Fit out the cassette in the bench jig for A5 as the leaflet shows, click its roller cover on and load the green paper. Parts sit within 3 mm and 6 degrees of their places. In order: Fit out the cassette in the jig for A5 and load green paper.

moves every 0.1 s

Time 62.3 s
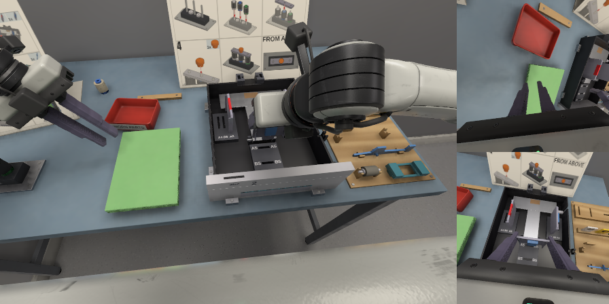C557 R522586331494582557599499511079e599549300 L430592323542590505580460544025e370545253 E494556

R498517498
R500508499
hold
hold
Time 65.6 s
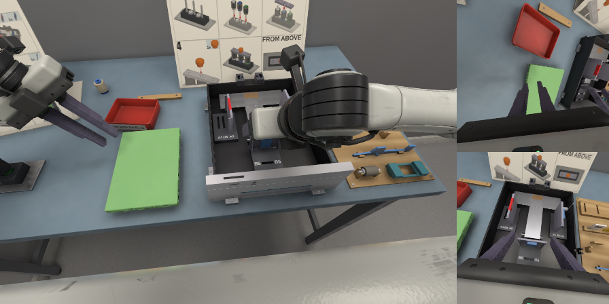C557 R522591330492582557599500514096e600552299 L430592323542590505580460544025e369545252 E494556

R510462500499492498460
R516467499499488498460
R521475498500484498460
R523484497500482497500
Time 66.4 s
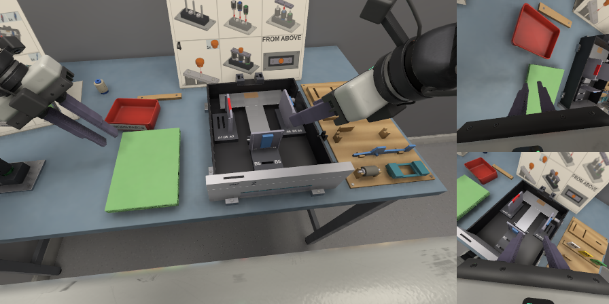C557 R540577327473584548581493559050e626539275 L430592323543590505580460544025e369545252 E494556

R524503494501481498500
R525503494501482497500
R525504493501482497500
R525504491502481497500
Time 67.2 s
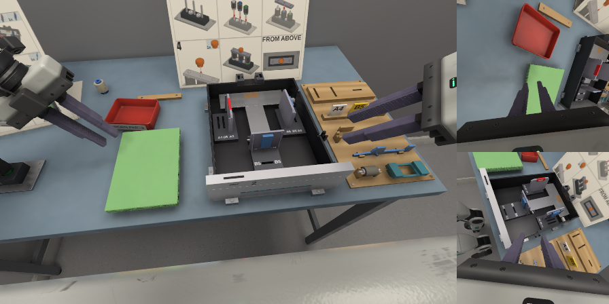C557 R562580320456584532536484592044e637528240 L430592323543590505580460544025e369545253 E494556

R525507488502481498500
R526508488502481498500e500497483
R526509487502481498500
R525512486503481498500
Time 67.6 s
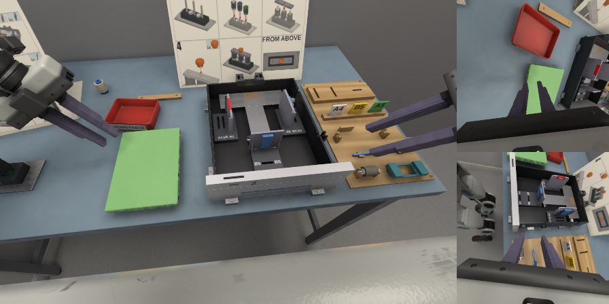C557 R573584315450584521508480598044e637526232 L430592323543590505580460544025e369545252 E494556

R523515486503482498500
R519519488502485499500
R514522492501490499500
R508520496500495499500
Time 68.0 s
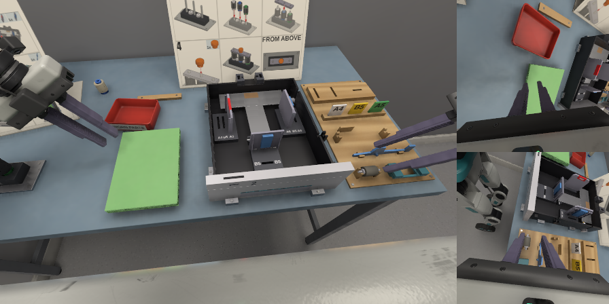C557 R581592310448584514489478597044e637525229 L430592323542590505580460544025e369545252 E494556

R503515499500498499500
R500508500
hold
R500500500
hold
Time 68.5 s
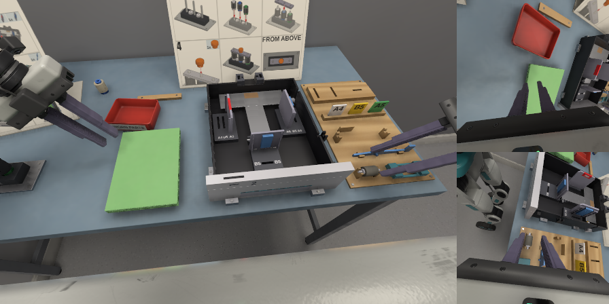C557 R581595310448585513488478597044e637525230 L430592323542590505580460544025e369545252 E494556

hold
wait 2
R500507500
R500514500
R500519500
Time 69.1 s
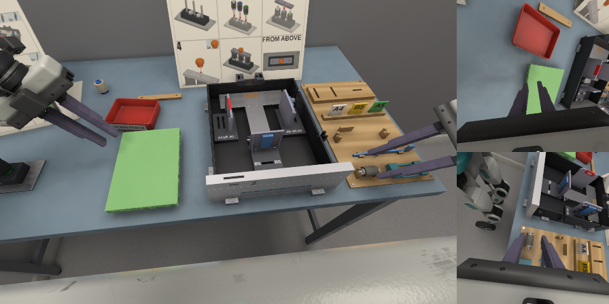C557 R581599310448585513488478597044e637525231 L430592323542590505580460544025e369545252 E494556

R500520500
R500515500
R500510500
hold
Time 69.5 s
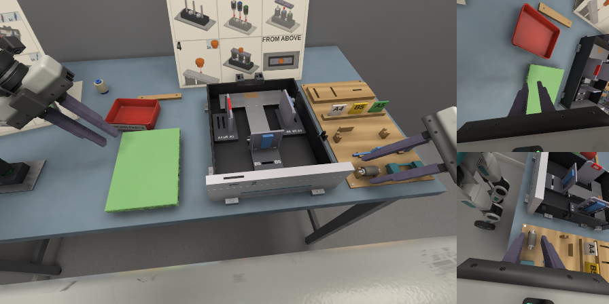C557 R581605310448585513488478597044e637526232 L430592323542590505580460544025e369545253 E494556

hold
R500500500500500500460
R500500500500500500460
R500500500500500500460
hold
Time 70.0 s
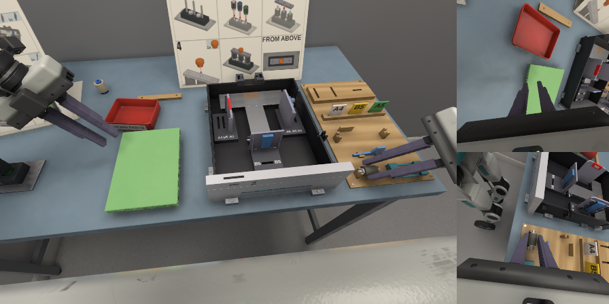C557 R581605310448585513488478597023e637526233 L430592323542590505580460544025e369545252 E494556

R500500500500500500475
hold
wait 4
R500490501
R499479502
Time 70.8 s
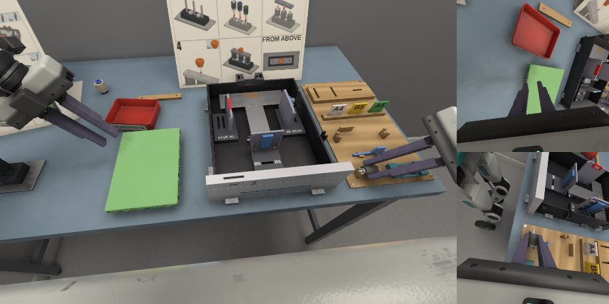C557 R581604310448585513488478597022e637526232 L430592323542590505580460544025e369545252 E494556

R493472507
R486469514
R478472525
R472478534
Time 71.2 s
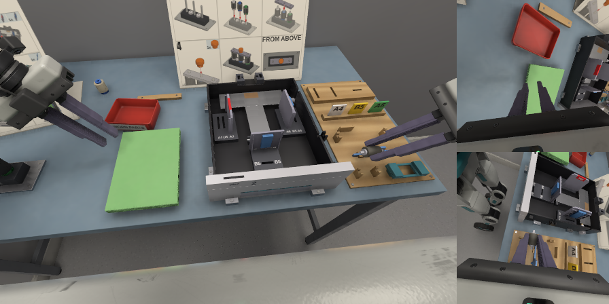C557 R575591317448585513488478597022e637528238 L430592323542590505580460544025e369545253 E494556

R467484538
R466488539
R466491539
R466493540e483511549
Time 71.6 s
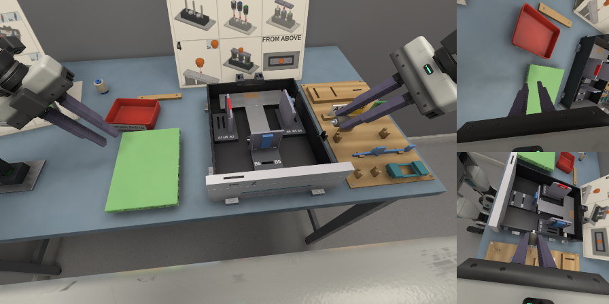C557 R560585333448585512488478597022e633537260 L430592323542590505580460544025e369545253 E494556

R466495540
R466496540
R465498539
R466499540
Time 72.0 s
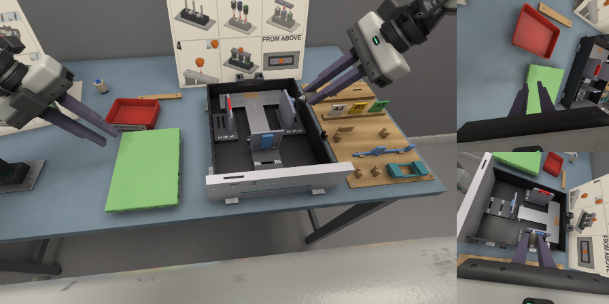C557 R545583351448585512488479597022e621540281 L430592323542590505580460544025e369545253 E494556

R466499540
R466500540
R466502540
R466503541
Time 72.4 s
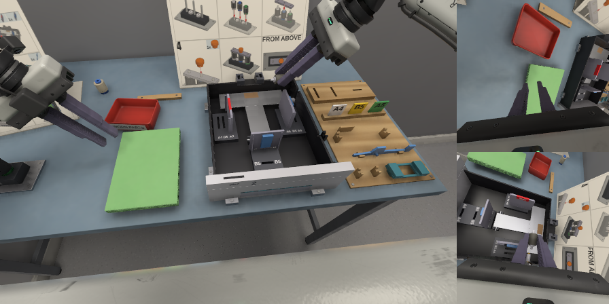C557 R530583368448585512488479597022e604541298 L430592323542590505580460544025e369545253 E494556

R467506540
R469510539
R474515532
R482519523
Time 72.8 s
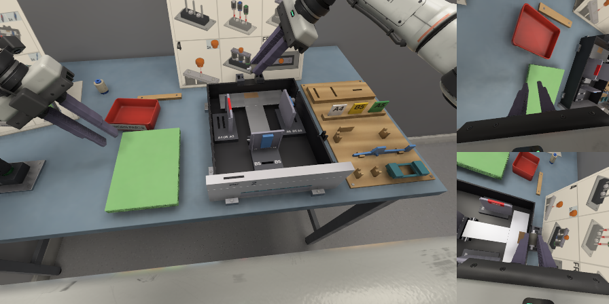C557 R515587383448585512488479597022e583540309 L430592323542590505580460544025e370545252 E494556

R492518513
R498514506
R501508502
hold
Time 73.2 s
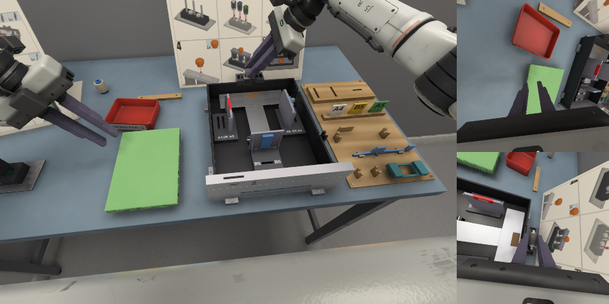C557 R513593387448585513488478597022e578542310 L430592323542590505580460544025e369545253 E494556

hold
hold
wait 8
R500501500
R501504500
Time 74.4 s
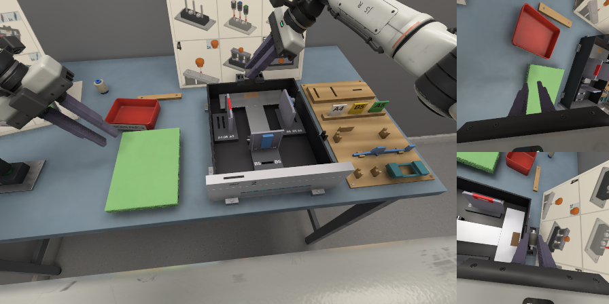C557 R513593387448585513488478597022e579542310 L430592323542590505580460544025e369545253 E494556

R501506501
R501506501
R499505500
R500505500
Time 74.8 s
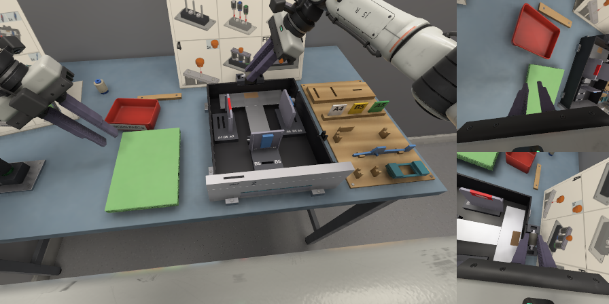C557 R513596387448585513488478597022e578543310 L430592323542590505580460544025e369545253 E494556

R500505500
R500505500
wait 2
R500502500500500500510
R500502500500500500509
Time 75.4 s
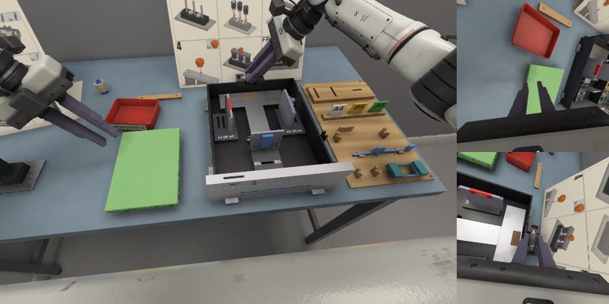C557 R513597387448584513488478597022e578544310 L430592323542590505580460544025e369545253 E494556

hold
hold
hold
hold
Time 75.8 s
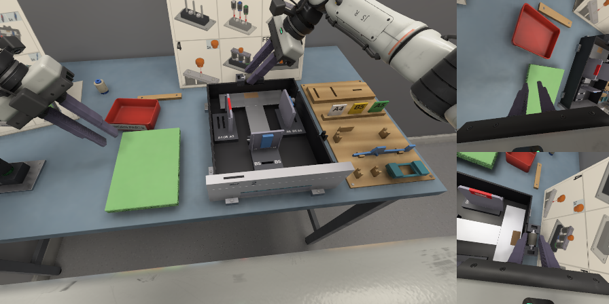C557 R513597387448584513488478597031e578544310 L430592323542590505580460544025e369545253 E494556

hold
hold
R500492500
R502482498500501500500
R508476493500505500500
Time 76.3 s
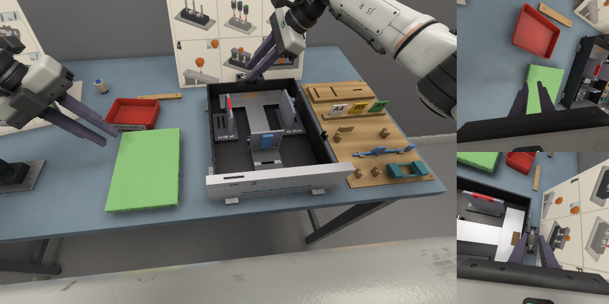C557 R514592386448584514490478597031e580543309 L430592323543590505580460544025e370545252 E494556

R518479487499509499540
R527484479498513499540
R534488473497517499540
R537491469496518500540
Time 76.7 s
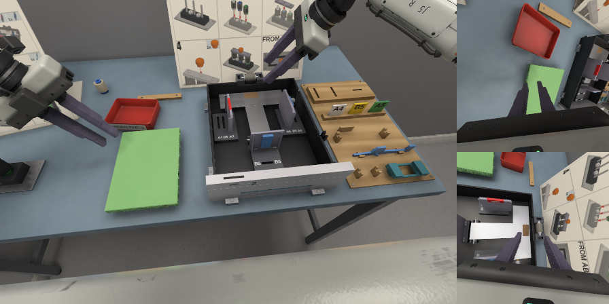C557 R527585377454586523511480597072e598540302 L430592323543590505580460544025e369545252 E494556

R538494469496518500540
R538496470496519500524
R538497470496519500500
R538498469496518500500
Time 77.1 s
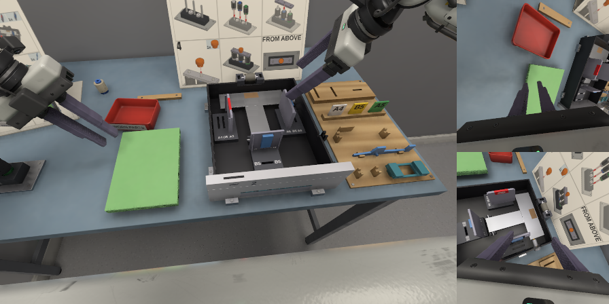C557 R544584364462587531539484591104e616539288 L430592323543590505580460544025e369545252 E494556

R538498469496518500500e529491465
R538499470497519501500
R538500470497519501500
R539500469496519501500
